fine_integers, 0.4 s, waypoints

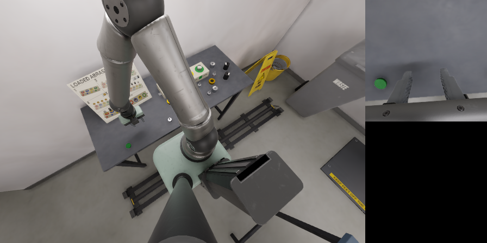R 333 201 96, 0 0 -100, 1 -100 0, 46. Base. Camera -20 120 755, 31 -20 -93, -53 -85 0
33313,20141,9625,31388,101,0,4621,0,0,0

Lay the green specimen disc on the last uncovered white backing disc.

27384,32867,5303,31436,105,10,4621,0,1,0
